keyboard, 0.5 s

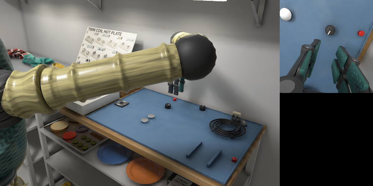R 176 460 1075, -1 100 0, 63 0 77, 35. Base. Camera 1444, 0 41 91, 100 0 0

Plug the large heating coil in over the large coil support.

> d112 f1 s41
